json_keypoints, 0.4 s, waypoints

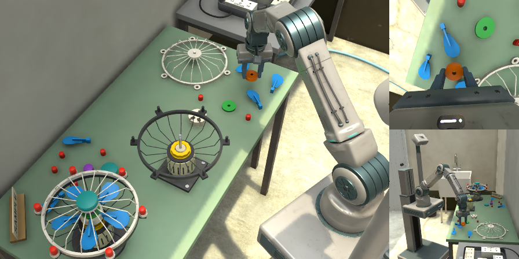R 615 -155 61, 1 0 -100, 55 83 0, 42. Base. Camera -208 715 1199, 51 -38 -77, -61 -80 0
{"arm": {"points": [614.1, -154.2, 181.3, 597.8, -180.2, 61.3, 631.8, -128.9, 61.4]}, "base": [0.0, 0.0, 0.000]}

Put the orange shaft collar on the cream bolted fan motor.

{"arm": {"points": [570.1, -26.5, 256.0, 564.4, -51.7, 136.0, 576.2, -1.5, 136.0]}}
